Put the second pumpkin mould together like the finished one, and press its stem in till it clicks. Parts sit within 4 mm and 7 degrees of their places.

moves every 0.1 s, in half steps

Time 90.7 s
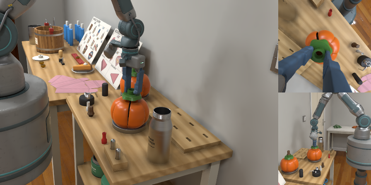C523 R497614523500600500420500560035e455470494

R493496508
R495498507
R495498507
R496498505
R498498499
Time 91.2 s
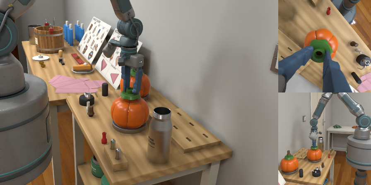C523 R496614525500600499420501560035e454470495

R499500496
R499502496
R499506497
R498506499
R498506499
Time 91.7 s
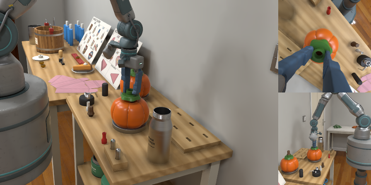C523 R496616525500600500420500560035e455471496

R499506497
R499508497
R499508497
hold
R499496497
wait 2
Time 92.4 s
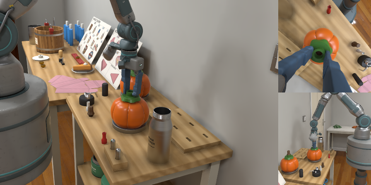C523 R496617525500600500420500560035e456472496

hold
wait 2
R499498497500500500510
R498498499500500500508
hold
hold
